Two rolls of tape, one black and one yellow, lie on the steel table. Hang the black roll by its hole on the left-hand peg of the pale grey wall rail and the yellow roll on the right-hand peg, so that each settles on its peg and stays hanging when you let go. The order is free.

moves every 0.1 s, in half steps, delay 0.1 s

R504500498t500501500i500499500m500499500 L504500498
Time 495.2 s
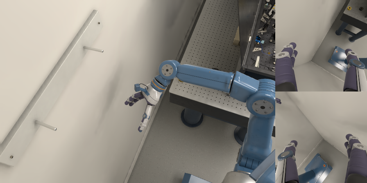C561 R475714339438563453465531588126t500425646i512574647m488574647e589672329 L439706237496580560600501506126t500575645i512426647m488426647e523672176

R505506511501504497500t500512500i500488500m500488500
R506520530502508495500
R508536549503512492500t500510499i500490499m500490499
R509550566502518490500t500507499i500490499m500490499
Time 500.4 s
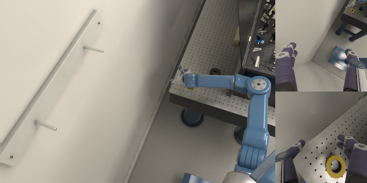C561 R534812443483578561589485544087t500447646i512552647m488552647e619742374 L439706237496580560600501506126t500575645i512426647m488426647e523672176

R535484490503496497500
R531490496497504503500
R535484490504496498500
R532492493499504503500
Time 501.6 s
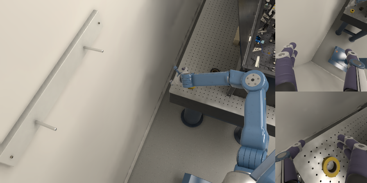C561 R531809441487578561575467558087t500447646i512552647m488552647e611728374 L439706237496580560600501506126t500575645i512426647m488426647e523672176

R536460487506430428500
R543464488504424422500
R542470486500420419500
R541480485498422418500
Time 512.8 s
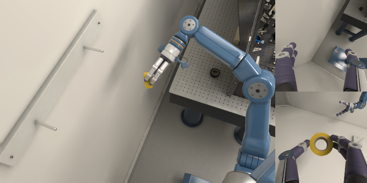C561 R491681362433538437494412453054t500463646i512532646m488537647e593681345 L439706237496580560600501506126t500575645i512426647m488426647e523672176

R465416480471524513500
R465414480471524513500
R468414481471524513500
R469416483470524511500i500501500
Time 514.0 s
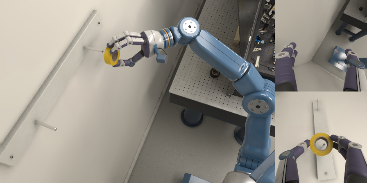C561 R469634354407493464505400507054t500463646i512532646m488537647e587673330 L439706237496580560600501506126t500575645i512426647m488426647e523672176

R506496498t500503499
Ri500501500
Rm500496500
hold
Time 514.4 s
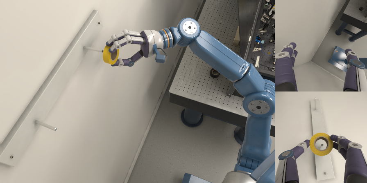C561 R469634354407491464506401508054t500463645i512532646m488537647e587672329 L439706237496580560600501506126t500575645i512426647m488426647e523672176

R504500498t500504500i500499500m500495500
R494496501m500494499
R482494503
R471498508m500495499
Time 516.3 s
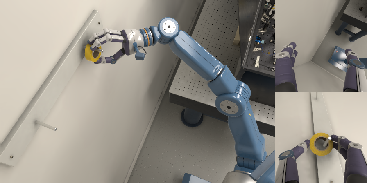C561 R454637360407491464506401508055t500462646i512533646m488537647e568680334 L439706237496580560600501506126t500575645i512426647m488426647e523672176

Rt500495500i500506500m500505500
Rt500484500i500518500m500516500
Rt500486500m500513500
Ri500512500
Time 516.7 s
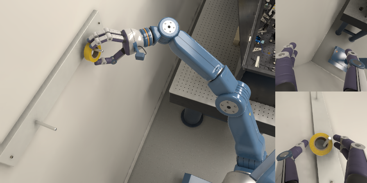C561 R454637360407491464506401508076t500452646i512544647m488547647e568680334 L439706237496580560600501506126t500575645i512426647m488426647e523672176

Rt500497499
hold
hold
hold
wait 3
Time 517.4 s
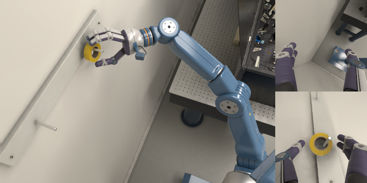C561 R454637360407491464506401508088t500447645i512551647m488552647e568680334 L439706237496580560600501506126t500575645i512426647m488426647e523672176

hold
R514504496
R530502505500502500500
R549502512
R572508515500500500500
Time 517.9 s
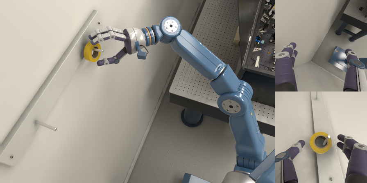C561 R456637362407491464506400508088t500447645i512551647m488552647e570679334 L439706237496580560600500506126t500575645i512426647m488426647e523672176

R587522515504498498500
R590544518510492493500
R580566520519486488500
R572580521522482486500
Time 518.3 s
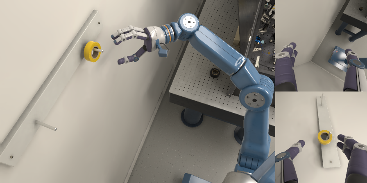C561 R475646366409498459502400500088t500447645i512551647m488552647e590677339 L439706237496580561600501506126t500575645i512426647m488426647e523672176

R563582521524480485500
R562584519524480485500
R563584515524480485500
R563584515526478485500
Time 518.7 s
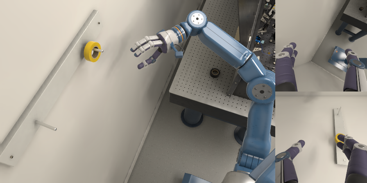C561 R486663370416513448494401485088t500447645i512551647m488552647e595680344 L439706237496580560600500506126t500575645i512426647m488426647e523672176

R562586517525478483500
R560590518525480483500
R558588519525480483500
R558584519525478483500
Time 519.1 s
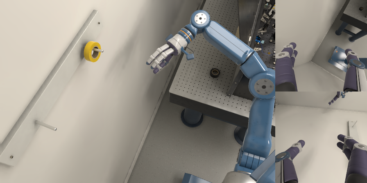C561 R499683373427533440487407465088t500447645i512551647m488552647e600685350 L439706237496580560600500506126t500575645i512426647m488426647e523672176

R558584519523478484500
R558586519523478484500
R559586521523478484500
R560586522525478483500
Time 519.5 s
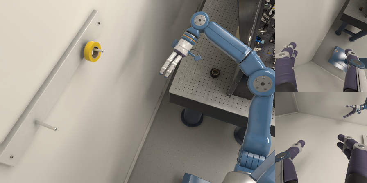C561 R512704379445554436484419444088t500447645i512551647m488552647e602691356 L439706237496580560600501506126t500575645i512426647m488426647e523672176

R559584525525478483500
R559582525524478481500
R559582525523478482500
R560584529524476481500
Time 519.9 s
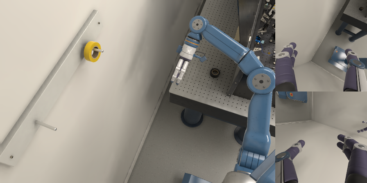C561 R522721385462569439485430430088t500447645i512551647m488552647e602694358 L439706237496580560600501506126t500575645i512426647m488426647e523672176

R562582532524476481500
R560578533522476480500
R560576533522476480500
R559574536522474480500
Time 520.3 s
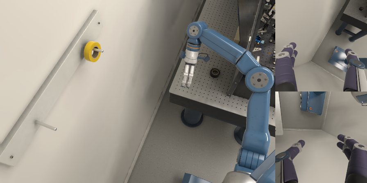C561 R534739393483583446491445417088t500447645i512551647m488552647e603698362 L439706237496580560600501506126t500575645i512426647m488426647e523672176

R560574538522474480500
R560570538522476480500
R560568540520476481500
R562570543520474481500
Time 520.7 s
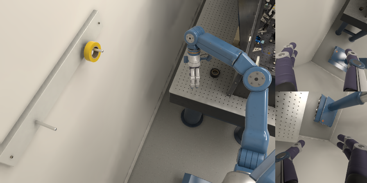C561 R547758404508592461503460408088t500447645i512551647m488552647e603704366 L439706237496580560600501506126t500575645i512426647m488426647e523672176

R560566544520474481500
R561566546521474478500
R561566546519474479500
R561564546519474479500
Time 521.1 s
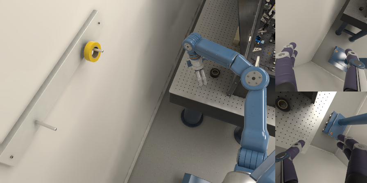C561 R557771413526593475515471406088t500447645i512551647m488552647e603708368 L439706237496580560600501506126t500575645i512426647m488426647e523672176

R561562546519474479500
R561560546518474481500
R561560546518474481500
R562558548519472479500
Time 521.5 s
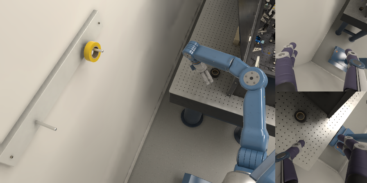C561 R570787427544590497533481408088t500447645i512551647m488552647e605716372 L439706237496580560600501506126t500575645i512426647m488426647e523672176

R562554548519474479500
R562554548517474480500
R561552546517474480500
R560550544517474480500
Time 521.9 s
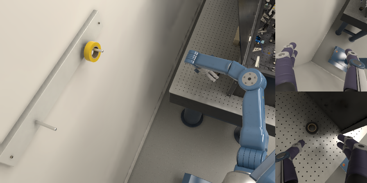C561 R579798438555582515546485413088t500447645i512551647m488552647e606722373 L439706237496580560600501506126t500575645i512426647m488426647e523672176

R556542539516476482500
R546530526512482488500
R538520517509486492500
R528506505506492493500
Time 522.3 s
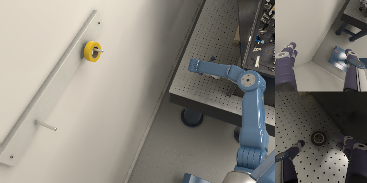C561 R587808447560573532558487420088t500447645i512551647m488552647e608729375 L439706237496580560600501506126t500575645i512426647m488426647e523672176

R521498498503496497500
R517492495
hold
hold
R518492490
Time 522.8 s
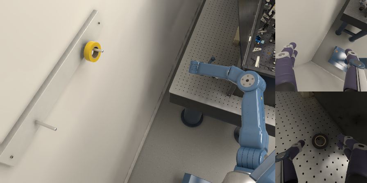C561 R588809449561571536561488422088t500447645i512551647m488552647e608730375 L439706237496580560600501506126t500575645i512426647m488426647e523672176

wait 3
R518490490
hold
hold
R526502495t500506501i500495500m500496500
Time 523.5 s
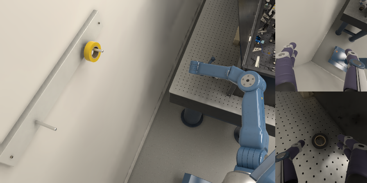C561 R588809448561571536561488421088t500447645i512551647m488552647e608731375 L439706237496580560600501506126t500575645i512426647m488426647e523672176

R532514499
R534522503502498499500t500505500i500495500
R532526504t500499500i500499500m500501500
R527526502t500504500i500496500m500496500
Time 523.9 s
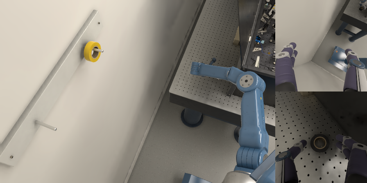C561 R591815450561571537561488422078t500452646i512547647m488549647e608732376 L439706237496580560600501506126t500575645i512426647m488426647e523672176

R520518496t500501500i500499500m500497500
R515506494t500504500i500495500m500495500
R515498494t500498500i500501500m500500499
Rt500499500
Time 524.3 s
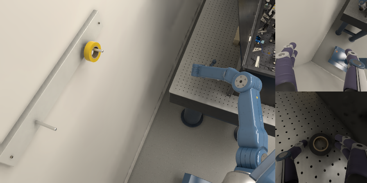C561 R592820451561570537561488422073t500454646i512544647m488545647e604733376 L439706237496580560600501506126t500575645i512426647m488426647e523672176

Rm500501500
hold
hold
Rt500505500i500494500m500494500
Rt500501500i500498500m500498500
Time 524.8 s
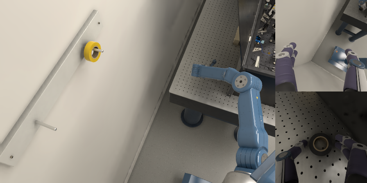C561 R592820451560571537562488422075t500454646i512546647m488546647e604733376 L439706237496580560600501506126t500575645i512426647m488426647e523672176

Rt500509500i500493500m500493500
Rt500519498i500486499m500487499
Rt500526495i500481497m500481497
Rt500523494i500481497m500481497
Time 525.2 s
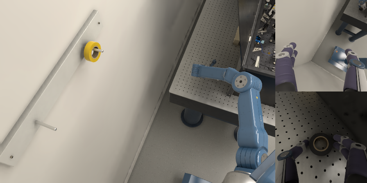C561 R592820451560571537562488422055t500465645i512535646m488538646e604733376 L439706237496580560600501506126t500575645i512426647m488426647e523672176

Rt500516496i500489498m500482497
Rt500508499i500495500m500487499
Rt500503500i500500501m500491500
Rt500502500i500501500m500492500
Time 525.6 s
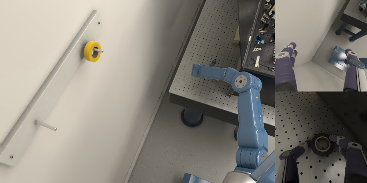C561 R592820451560571537561488422051t500466645i512530646m488539647e604733376 L439706237496580560600501506126t500575645i512426647m488426647e523672176

Rt500502500i500502500m500493500
Rt500502500i500503500m500494499
R514488492t500501500
R513476490
R510462487m500495500
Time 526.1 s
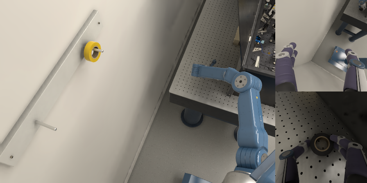C561 R592820451560571537561488422054t500464646i512532646m488538647e604733376 L439706237496580560600501506126t500575645i512426647m488426647e523672176

R506452484t500504499m500495500
R505448481t500505499i500499500m500494500
R505454481t500506499
R506462484t500505499
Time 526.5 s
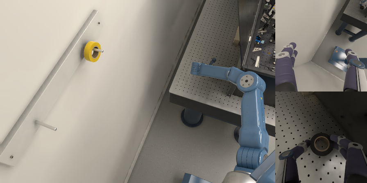C561 R590813450560571537562488422054t500464646i512532646m488538647e609732376 L439706237496580560600501506126t500575645i512426647m488426647e523672176

R510476487
R514484487t500504500
Rt500503500m500494499
Ri500501500
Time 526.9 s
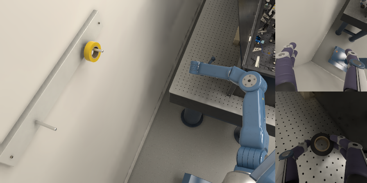C561 R588809449560571537561488422054t500464645i512531646m488538647e610732375 L439706237496580560600501506126t500575645i512426647m488426647e523672176

Rm500495499
R518490492
R515486489
R503476477497506503500
R490462461492514508500m500494499
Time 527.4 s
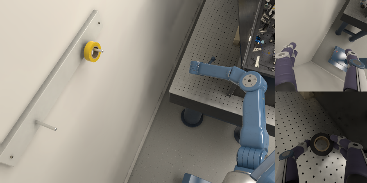C561 R588809448560571537561488422054t500463646i512532646m488538647e610731375 L439706237496580560600501506126t500575645i512426647m488426647e523672176

R477448445488518512500t500504499i500499500
R465440434486522513500m500494500
R463434429484524513500
R460432426482524514500
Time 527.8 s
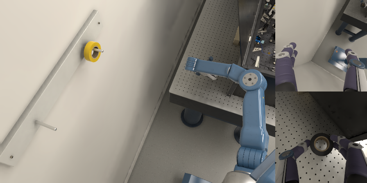C561 R579800439558578524553487416054t500463646i512532646m488537647e607724374 L439706237496580560600501506126t500575645i512426647m488426647e523672176

R457430425480524515500
R457430425481526517500
R458432427483526516500
R456432427483526516500
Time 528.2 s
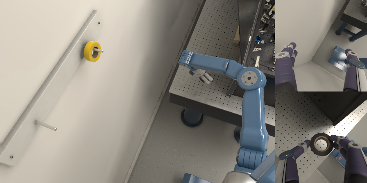C561 R567786424551586505539482410054t500464645i512531646m488538647e602713371 L439706237496580560600501506126t500575645i512426647m488426647e523672176

R456432427482524514500i500501500
R454432428482524514500m500495499
R453430426483524516500
R454432428483524516500
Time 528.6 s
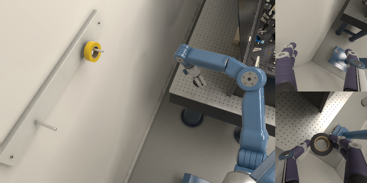C561 R553771407539591485524474407054t500464645i512532646m488538647e597701364 L439706237496580560600501506126t500575645i512426647m488426647e523672176

R452430429480524515500i500499500m500494499
R451430432480524515500
R451430432483524516500t500505500
R452430433483524516500
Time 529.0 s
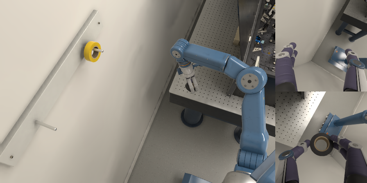C561 R542758394527591470514466407054t500464645i512532646m488538647e594695360 L439706237496580560600501506126t500575645i512426647m488426647e523672176

R452430433482524514500
R450430434482522514500t500504499
R449430437483522516500t500503499i500501500
R448428435481524517500m500495499
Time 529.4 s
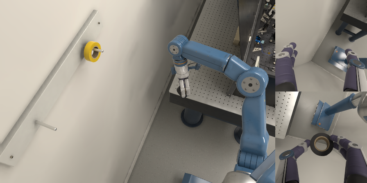C561 R529743380512589457503456410054t500464646i512531646m488538647e592689354 L439706237496580560600501506126t500575645i512426647m488426647e523672176

R448428435480524515500m500495500
R450428439480522515500t500504500
R450428439480522515500t500505500i500499500m500494500
R447426438480522515500t500506499
